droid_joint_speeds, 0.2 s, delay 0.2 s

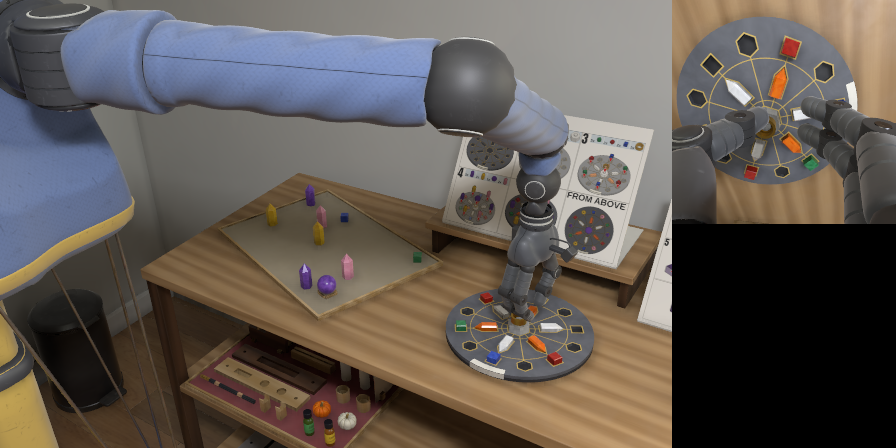R joints 89 68 -118 87 -61 0 -61, 680 -666 118, 0 -1 -100, -99 15 0, 30, tips 0 -27 177, 15 26 178, -15 25 178. Torso joints 901. Base. Camera -412 -1238 981, 62 62 -48, 68 -73 -7

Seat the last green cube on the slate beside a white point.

[-0.07, -0.15, 0.15, 0.15, -0.11, -0.10, 0.99, 0.80, 0.000, 0.000, 0.000, 0.000, 0.000, 0.000, 0.000, 0.000, 0.000, -0.001, 0.000, 0.000, 0.00]
